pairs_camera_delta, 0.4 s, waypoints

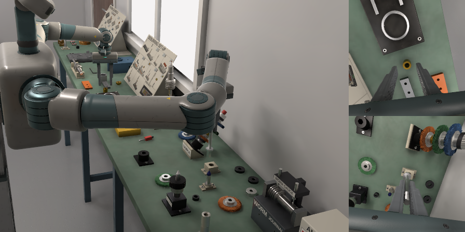R 136 45 1551, -5 90 42, 89 -15 43, 12. L -371 -178 2272, -5 90 43, -98 5 -21, 48. Base. Camera 1730, 5 -90 -43

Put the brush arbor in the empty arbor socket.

R: position x=-146 y=-22 z=+27 rotation rx=+0.1 ry=+0.0 rz=+0.0 grip=-12 | L: position x=+0 y=+0 z=+0 | base forward=+0 left=+0 turn_left=+0.0
